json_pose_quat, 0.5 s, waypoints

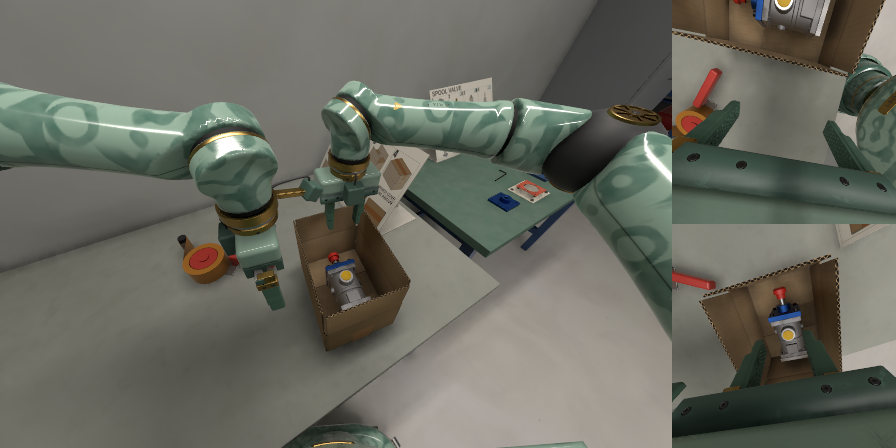R 493 -38 235, 0 4 -100, 27 -96 -4, 48. L 365 91 251, 0 1 -100, -96 -27 0, 108. Base. Head -3 46. Camera 157 -5 571, 69 -4 -72, -5 -100 0
{"right": {"position": [0.493, -0.038, 0.235], "rotation": [0.022, -0.990, -0.137, -0.002], "gripper": 0.048}, "left": {"position": [0.365, 0.091, 0.251], "rotation": [0.003, -0.798, 0.602, 0.005], "gripper": 0.108}, "base": [0.000, 0.000, 0.000], "head": [-0.054, 0.800]}

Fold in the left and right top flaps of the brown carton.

{"right": {"position": [0.586, -0.023, 0.227], "rotation": [0.041, -0.989, -0.139, -0.015], "gripper": 0.000}, "left": {"position": [0.362, -0.023, 0.231], "rotation": [0.000, -0.798, 0.602, 0.002]}}
